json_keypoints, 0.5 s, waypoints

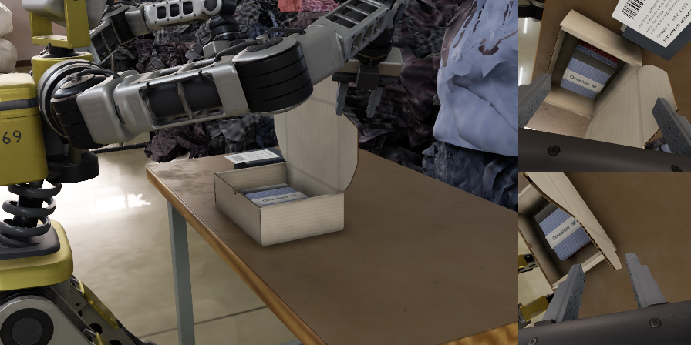R 514 -187 254, 8 50 -86, 92 -36 -12, 45. L 426 163 235, 7 -35 -93, 96 27 -3, 110. Base. Camera -71 -1190 483, 35 89 -29, 93 -38 -4
{"right": {"points": [504.1, -246.9, 357.4, 484.2, -175.2, 257.7, 544.3, -198.8, 250.0]}, "left": {"points": [417.5, 205.5, 347.2, 488.1, 180.6, 233.1, 363.0, 145.6, 237.3]}, "base": [0.0, 0.0, 0.000]}

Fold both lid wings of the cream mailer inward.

{"right": {"points": [504.4, -247.2, 356.9, 484.5, -175.7, 257.2, 544.5, -199.3, 249.4]}, "left": {"points": [496.1, 237.4, 355.4, 567.0, 203.6, 243.8, 447.7, 154.0, 258.8]}}
